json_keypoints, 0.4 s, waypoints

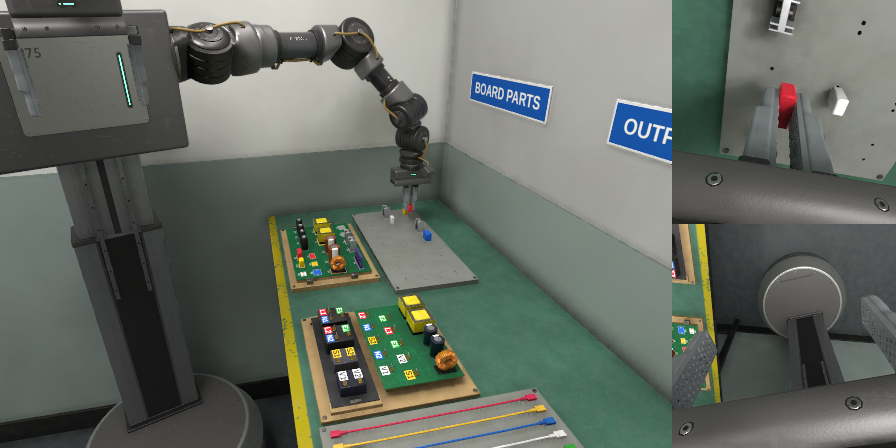R 457 9 487, 0 0 -100, 0 -100 0, 110. L 145 782 63, 0 0 -100, -32 -95 0, 10. Base. Camera 1093 0 564, -79 44 -42, 50 87 -3
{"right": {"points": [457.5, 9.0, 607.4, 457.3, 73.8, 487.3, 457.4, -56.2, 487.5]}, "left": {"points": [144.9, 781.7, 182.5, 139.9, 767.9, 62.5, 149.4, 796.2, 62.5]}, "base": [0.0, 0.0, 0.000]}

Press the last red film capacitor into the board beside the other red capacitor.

{"right": {"points": [456.9, 8.1, 607.6, 457.0, 73.1, 487.5, 457.0, -56.9, 487.6]}, "left": {"points": [161.2, 645.4, 224.0, 157.7, 635.8, 104.0, 164.1, 654.7, 104.0]}, "base": [-0.2, 0.0, 0.000]}
